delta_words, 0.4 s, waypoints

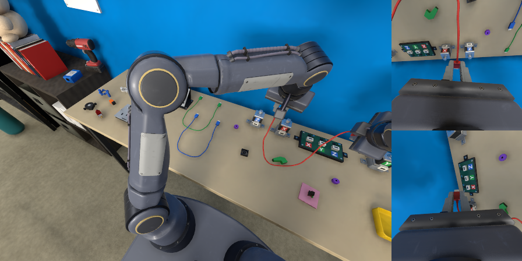R 496 370 271, 45 72 53, -44 70 -56, 15. L 294 368 382, 26 91 33, -78 0 62, 15. Base. Camera 1459, 0 79 62, 100 0 0

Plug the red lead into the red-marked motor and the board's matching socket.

R right 19 down 1 away 8 tipaway 10 cw 18 tipleft 17 close 15 L right 9 near 9 ccw 3 close 15 B500500500
